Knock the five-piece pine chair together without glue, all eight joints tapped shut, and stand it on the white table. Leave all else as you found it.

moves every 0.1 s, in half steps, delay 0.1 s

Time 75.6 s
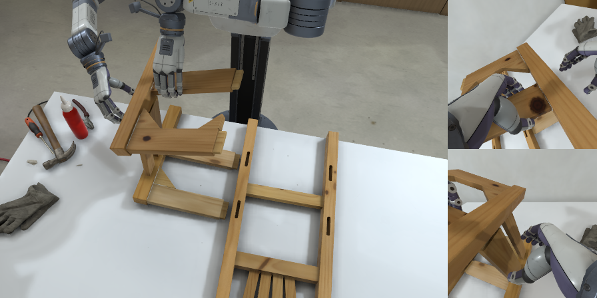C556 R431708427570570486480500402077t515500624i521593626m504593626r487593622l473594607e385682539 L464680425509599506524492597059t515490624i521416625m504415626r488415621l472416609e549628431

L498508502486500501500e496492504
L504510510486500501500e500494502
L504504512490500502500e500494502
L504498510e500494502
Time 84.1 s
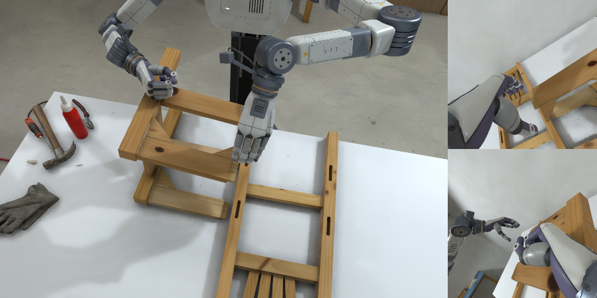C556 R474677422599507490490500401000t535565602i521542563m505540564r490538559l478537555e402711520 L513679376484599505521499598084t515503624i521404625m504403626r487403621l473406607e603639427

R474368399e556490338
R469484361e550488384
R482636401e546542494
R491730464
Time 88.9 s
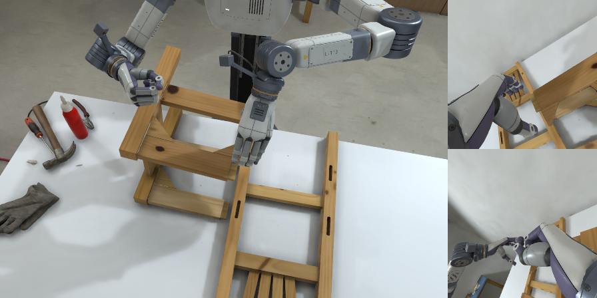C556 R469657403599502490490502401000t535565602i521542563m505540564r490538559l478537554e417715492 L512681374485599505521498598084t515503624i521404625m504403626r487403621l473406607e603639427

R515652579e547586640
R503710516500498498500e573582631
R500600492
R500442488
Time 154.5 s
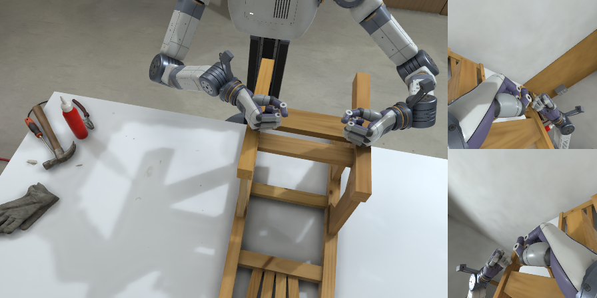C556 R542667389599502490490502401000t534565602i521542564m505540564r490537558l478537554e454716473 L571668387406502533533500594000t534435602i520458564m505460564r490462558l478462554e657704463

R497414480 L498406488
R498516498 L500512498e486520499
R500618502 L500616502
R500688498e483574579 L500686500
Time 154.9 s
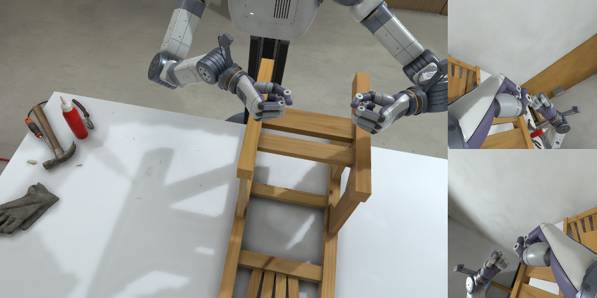C556 R542657386599502490490502401000t534565602i521542564m505540564r490537558l478537554e455707463 L571657385406501533533497594000t534435602i520458564m505460564r490462558l478463554e656696455

R500652498e484550561 L500650498
R498468500 L500466498
R500498494506500496500 L500508494502500504500
hold
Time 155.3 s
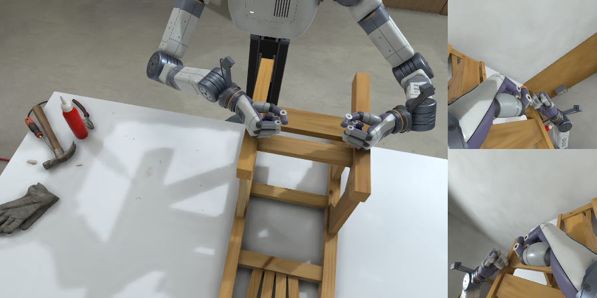C556 R542669386599505491491499400000t534565602i521542564m505540564r490537558l478537554e452713471 L571673385406501533533498594000t534435602i520458564m505460564r490462558l478463554e654706462

R500522496 L500502496
hold
hold
Ll500499500
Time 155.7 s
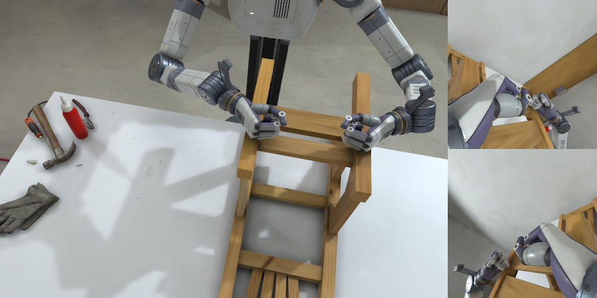C556 R542673386599502490490500400000t534565602i521542564m505540564r490537558l478537554e453715472 L571673385406501533533498594000t534435602i520458564m505460564r490462558l478463554e653706462

R504462506502500496500 L500462502502500500500
R507380524506500496500 L501380518500500498500
R507348532 L505350526500500498500
R503406524 L503408520
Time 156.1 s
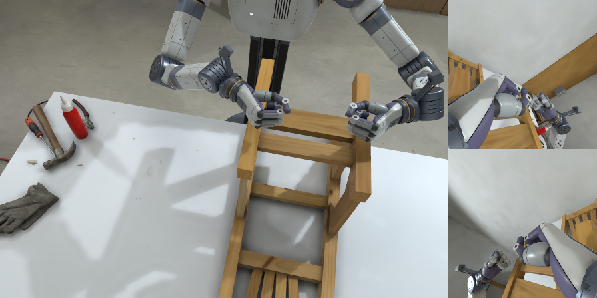C556 R542658388600501490490502401000t534565602i521542564m505540564r490537558l478537554e455712468 L571658386405502533533498595000t534435602i520458564m505460564r490462558l478462554e656701459

R500520508e494508512 L500520508l500501500e510498512
R498642496e484562565 L498640496500502500500e496554548
R500718494e478582597 L498716494e475594569
R502602500 L500600498e485548531
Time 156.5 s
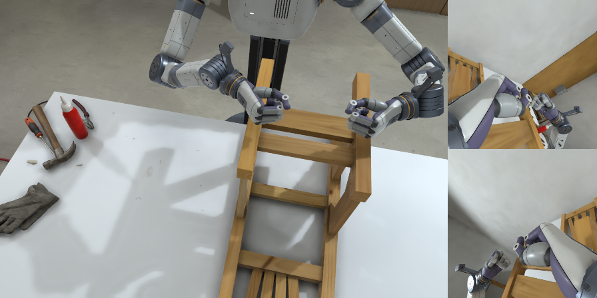C556 R543670390600501490490503401000t534565602i521542564m505540564r490537558l478537554e454713469 L571670388406503533533497594000t534435602i520458564m505460564r490462558l478463554e658699461

R502418500 L498414502e509462470
R501336486 L502330488e490458436
R500364490 L504366490e482476449
R500448506 L500448504
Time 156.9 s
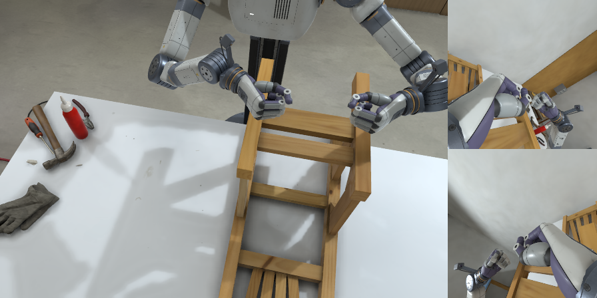C556 R543654389600502490490502400000t534565602i521542564m505540564r490537558l478537554e454710466 L571654387406504534534498594000t534435602i520458564m505460564r490462558l478463554e656699458

L498488510
hold
R500504494
R495502472502500500500 L495506472
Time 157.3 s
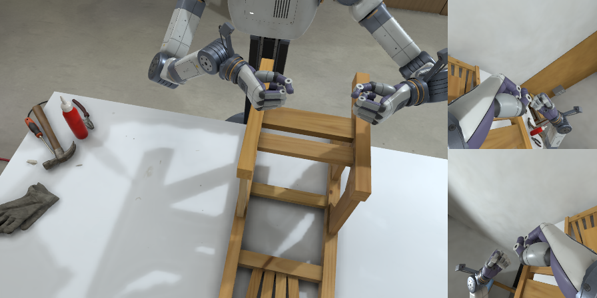C556 R543651390600501490490502401000t534565602i521542564m505540564r490537558l478537554e455707464 L571651389406503533533497594000t534435602i520458564m505460564r490462558l478463554e655698456

R488500450 L488508448500498502500
R486578453 L486584451e474530497
R491696474 L491694474e476578549
R498686494 L498680494
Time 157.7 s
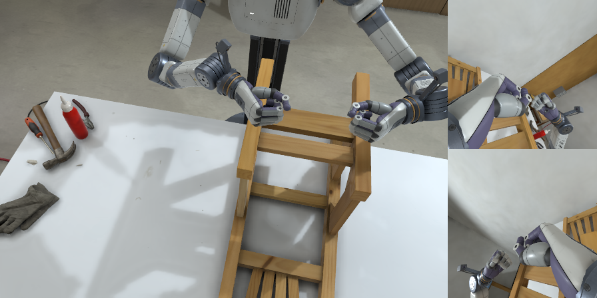C556 R541662382600501490490503401000t534565602i521542564m505540564r490537558l478537554e455707463 L569663380406502533533498594000t534435602i520458564m505460564r490462558l478463554e651701453

R502472502 L502472502
R500510496500502498500 L500496496506500502500
hold
hold
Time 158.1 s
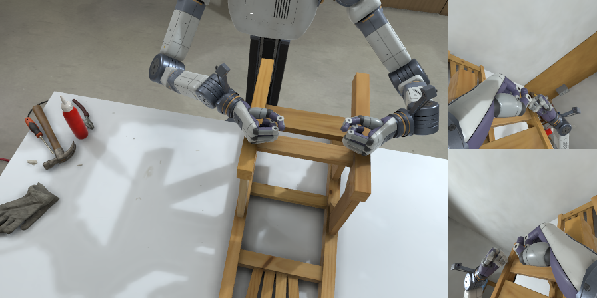C556 R540673382599501490490502401000t534565602i521542564m505540564r490537558l478537554e454714470 L569673380406503533533499594000t534435602i520458564m505460564r490462558l478463554e649706456

L500500502
hold
hold
hold
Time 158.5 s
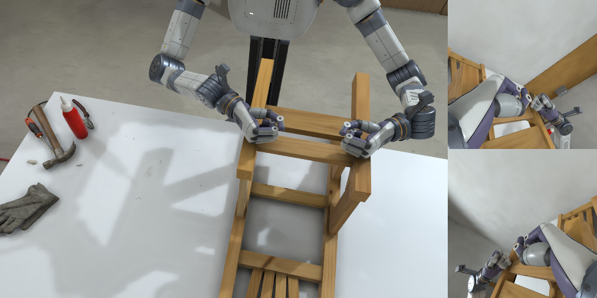C556 R540673382599501490490502401000t534565602i521542564m505540564r490537558l478537554e454714470 L569673380405502533533499595000t534435602i520458564m505460564r490462558l478463554e648708458

hold
R509414530500498500500
R514342557
R510368548
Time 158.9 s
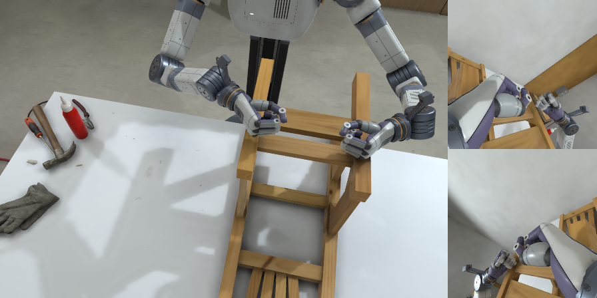C556 R541662386600501491491502400000t534565602i521542564m505540564r490537558l478537554e454713469 L569673380405502532532499595000t534435602i520458564m505460564r490462558l478463554e648708458

R505476520
R500632498
R498720496e478586599
R498562500
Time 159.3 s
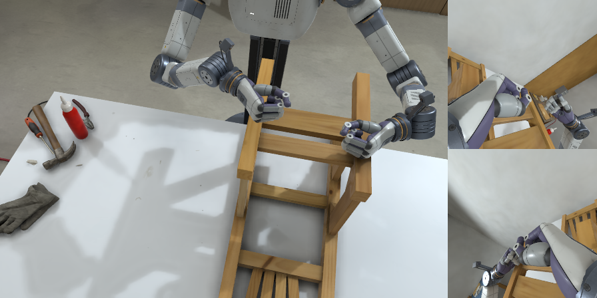C556 R543669390600502491491503400000t534565602i521542564m505540564r490537558l478537554e455713469 L569673380405502532532499595000t534435602i520458564m505460564r490462558l478463554e648708458

R500350500504500502500
R502334496
R504428498
hold
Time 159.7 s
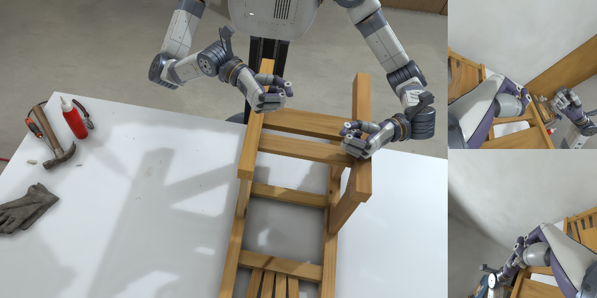C556 R543652390600503491491502400000t534565602i521542564m505540564r490537558l478537554e455708464 L569673380405502532532499595000t534435602i520458564m505460564r490462558l478463554e648708458

R496498500
hold
hold
hold
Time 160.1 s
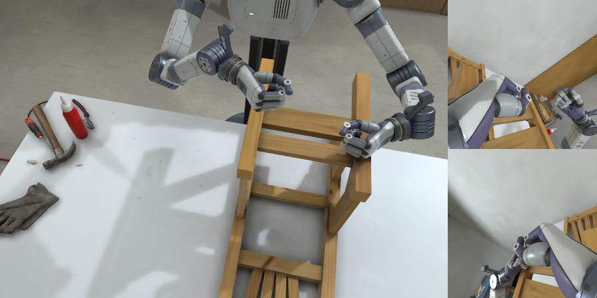C556 R542651390600502490490502400000t534565602i521542564m505540564r490537558l478537554e456707463 L569673380405502532532499595000t534435602i520458564m505460564r490462558l478463554e648708458

R502500502
hold
R500500500
hold
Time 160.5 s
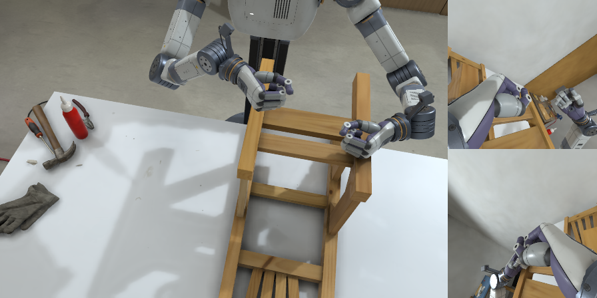C556 R542651390600502490490502400000t534565602i521542564m505540564r490537558l478537554e456708464 L569673380405502532532499595000t534435602i520458564m505460564r490462558l478463554e648708458

hold
R504500508
R505522518
R506632512e485564570
R502722504
R498580500
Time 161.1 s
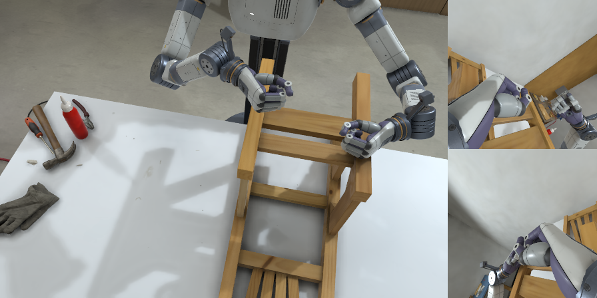C556 R543661393600502490490502400000t534565602i521542564m505540564r490537558l478537554e455713469 L569673380405502532532499595000t534435602i520458564m505460564r490462558l478463554e648708458

R500360498
R502328494
R504408500
Re496490492
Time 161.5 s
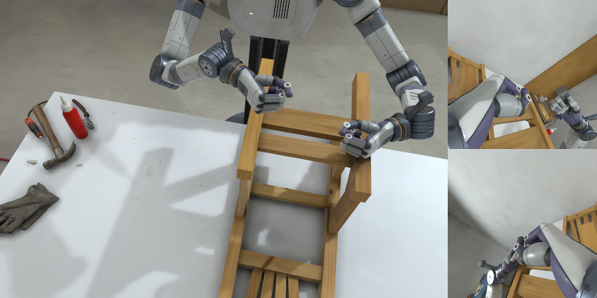C556 R543653393600503491491502400000t534565602i521542564m505540564r490537558l478537554e456709465 L569673380405502532532499595000t534435602i520458564m505460564r490462558l478463554e648708458

R496496502
hold
hold
hold
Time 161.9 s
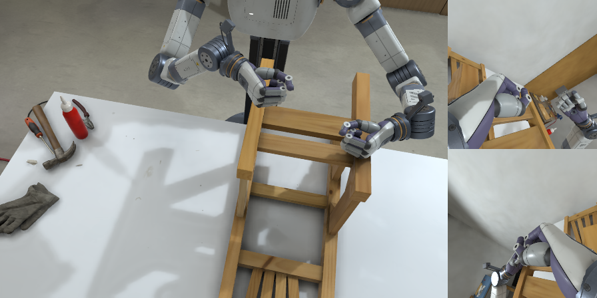C556 R543651393600502490490502400000t534565602i521542564m505540564r490537558l478537554e455708464 L569673380405502532532499595000t534435602i520458564m505460564r490462558l478463554e648708458

hold
hold
R493502466
R488526440
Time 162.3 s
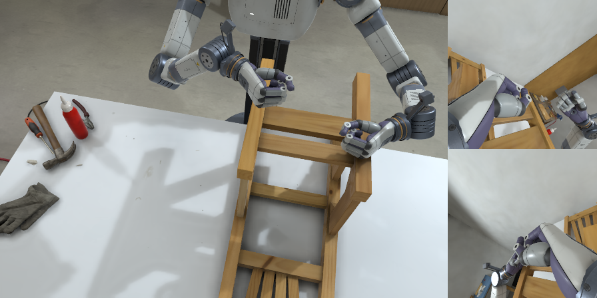C556 R543651393600502490490502400000t534565602i521542564m505540564r490537558l478537554e455708464 L569673380405502532532499595000t534435602i520458564m505460564r490462558l478463554e648708458

R490642450
R495722480
R496560498
R500354500e506430434
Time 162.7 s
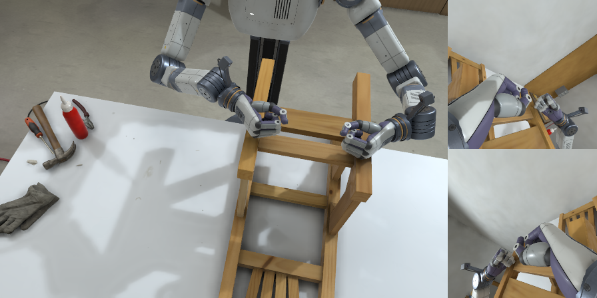C556 R541673384600501491491500400000t534565602i521542564m505540564r490537558l478537554e455716472 L569673380405502532532499595000t534435602i520458564m505460564r490462558l478463554e649708458

R502334496e511428430
R504426498e507466468
R500488502e504500496
hold
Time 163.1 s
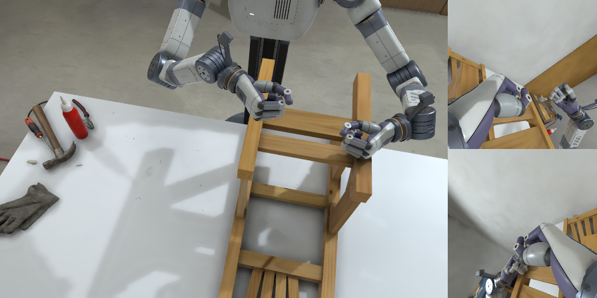C556 R542652384600503491491502400000t534565602i521542564m505540564r490537558l478537554e455705462 L569673380405502532532499595000t534435602i520458564m505460564r490462558l478463554e649708458

R498502500500500500500
hold
hold
R505500522
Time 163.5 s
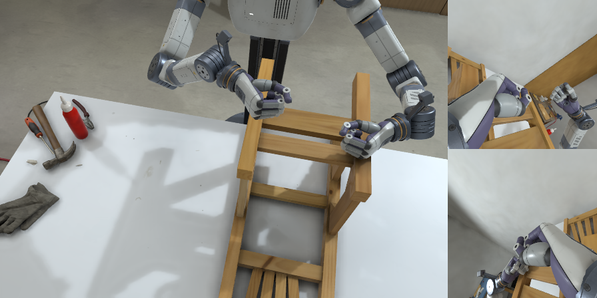C556 R541651385600502491490502400000t534565602i521542564m505540564r490537558l478537554e455705462 L569673380405502532532499595000t534435602i520458564m505460564r490462558l478463554e648708458

R507522540
R505638530
R504718510
R500558500e495524528
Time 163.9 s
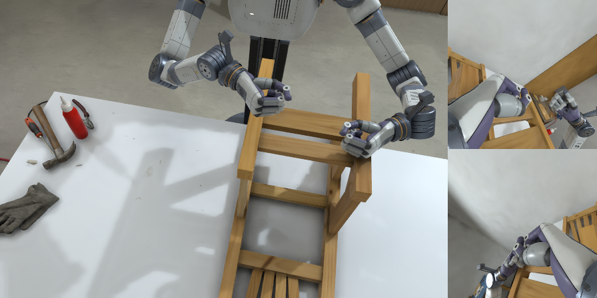C556 R542662390600503490490502400000t534565602i521542564m505540564r490537558l478537554e454713469 L569673380405502532532499595000t534435602i520458564m505460564r490462558l478463554e648708458

R500354498e507430426
R500334494
R502426498
hold
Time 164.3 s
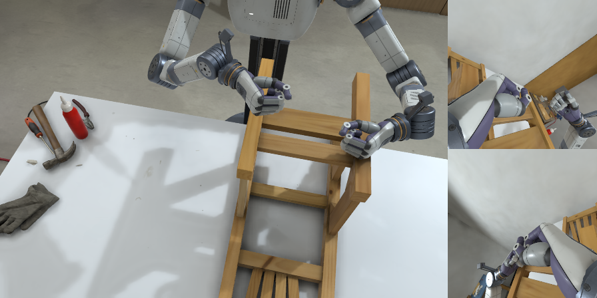C556 R542653390599504491491502400000t534565602i521542564m505540564r490537558l478537554e455708464 L569673380405502532532499595000t534435602i520458564m505460564r490462558l478463554e648708458

hold
R500500498
hold
hold
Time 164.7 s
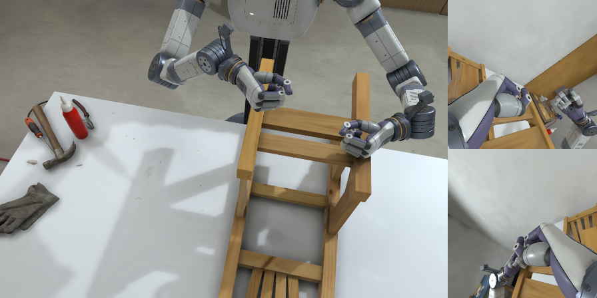C556 R542651391600502491490502400000t534565602i521542564m505540564r490537558l478537554e455707464 L569673380405502532532499595000t534435602i520458564m505460564r490462558l478463554e648708458

hold
hold
R493498466 L505418520502502500500
R488496440 L511346538504502500500e547422478
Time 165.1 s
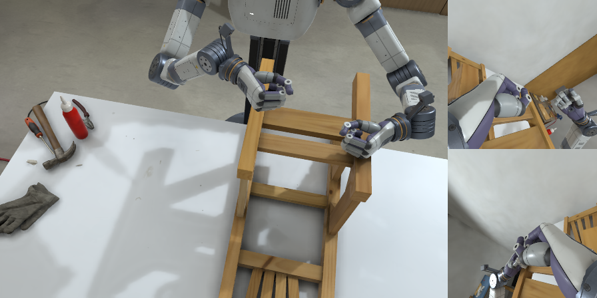C556 R542651391600502491491502400000t534565602i521542564m505540564r490537558l478537554e455707464 L569673380405502532532499595000t534435602i520458564m505460564r490462558l478463554e648708458

R490496454 L509374534e539432483
R497516486 L503470516502500500500e518476503
R500608498 L500598502e499540538
R500710498 L500702496e480590567
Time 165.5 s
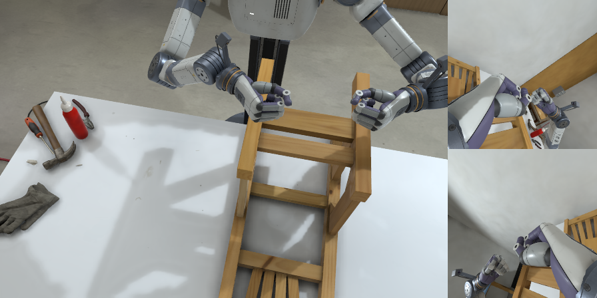C556 R541652383600503491491502400000t534565602i521542564m505540564r490537558l478537554e456704461 L570653386406502533533497594000t534435602i520458564m505460564r490462558l478463554e655697455

R500662498 L500658498
R500454500 L498456500
R500498492506500496500 L500510494502500504500
R498518492
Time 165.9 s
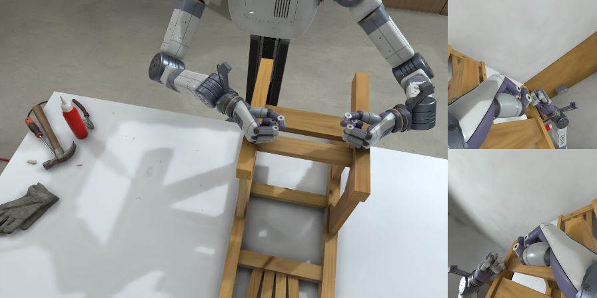C556 R541672383599506491491501400000t534565602i521542564m505540564r490537558l478537554e454712469 L570673386406503533533498594000t534435602i520458564m505460564r490462558l478463554e654706462

L500502498
hold
L500502496502500502500l500499500
hold
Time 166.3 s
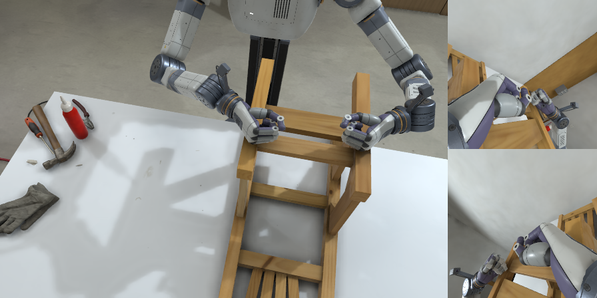C556 R540673382600503491491500400000t534565602i521542564m505540564r490537558l478537554e455714470 L570673386406502533533498594000t534435602i520458564m505460564r490462558l478463554e653707462

R504462508 L500502496
R511378534502502496500
R512344544502502496500
R509402528
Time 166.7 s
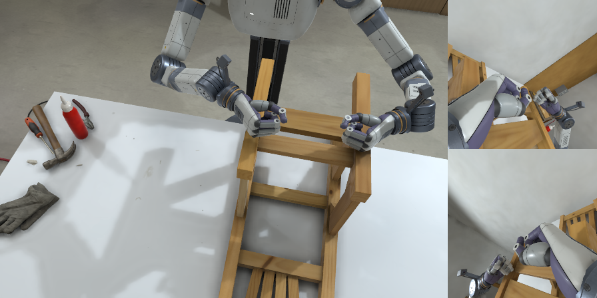C556 R541663385600502490490501400000t534565602i521542564m505540564r490537558l478537554e456712467 L570673385405502533533498595000t534435602i520458564m505460564r490462558l478462554e653707462

R502534504e493518518 Ll501501500
R498688494e481580587
R496696496e483578591
R498486500e502496496
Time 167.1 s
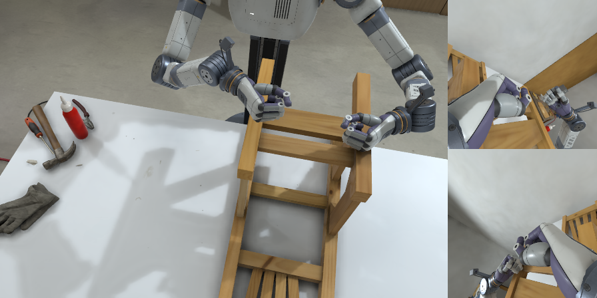C556 R543667389599502490490502401000t534565602i521542564m505540564r490537558l478537554e456715471 L571673385406502533533498594000t534435602i520458564m505460564r490462558l479463554e653707462

R502338496e515428418
R502342496e517436429
R502444500
Ll499500500
